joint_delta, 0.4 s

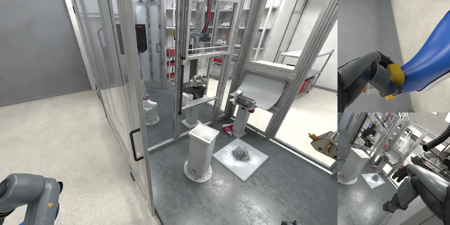R joints -28 65 -31 126 -44 -46 102, 417 -292 136, 42 -7 -91, 89 -15 42, 76, tips 17 0 123, 28 93 125, 6 93 125, -17 93 121. L joints -21 3 37 126 -42 -106 16, 95 574 232, -70 3 -71, -6 -100 1, 52, tips 17 -11 124, 26 -78 125, 6 -79 125, -15 -79 121. Torso joints 850. Base. Head 18 32. Camera 136 30 747, 81 26 -53, 31 -95 0

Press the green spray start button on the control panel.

R497501503497498504505499t500499500i500501500m500500500r500499500 L502500499506498495496485t502458489i500523495m500514497r498506499 B500500482 E499500
